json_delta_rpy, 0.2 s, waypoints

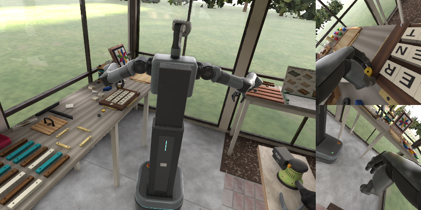R 371 -617 937, -1 -2 -100, 28 96 -2, 44, tips 17 17 124, 26 77 125, 6 77 124, -13 40 67. L 512 478 892, -2 1 -100, -72 70 2, 32, tips 17 -23 124, 26 -71 124, 6 -71 124, -13 -40 67. Base. Camera -1212 64 1744, 86 1 -51, 6 -100 8

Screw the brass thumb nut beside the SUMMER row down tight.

{"right": {"position": {"x": 0.1, "y": -0.1, "z": -0.1}, "grip": 0.45, "thumb": {"thumb_x": 0.2, "thumb_y": -0.5, "thumb_z": 0.0}, "index": {"index_x": 0.1, "index_y": -0.1, "index_z": 0.0}, "middle": {"middle_x": 0.0, "middle_y": -0.3, "middle_z": 0.0}, "ring": {"ring_x": -0.2, "ring_y": -0.1, "ring_z": -0.7}}, "left": {"position": {"x": 0.0, "y": -0.2, "z": 0.2}, "rotation": {"roll": -0.1, "pitch": -0.7, "yaw": 24.9}, "thumb": {"thumb_x": 0.1, "thumb_y": -0.2, "thumb_z": 0.0}, "index": {"index_x": -0.1, "index_y": -0.1, "index_z": 0.0}, "middle": {"middle_x": 0.0, "middle_y": 0.4, "middle_z": -0.1}, "ring": {"ring_x": 0.0, "ring_y": 0.0, "ring_z": 0.1}}}
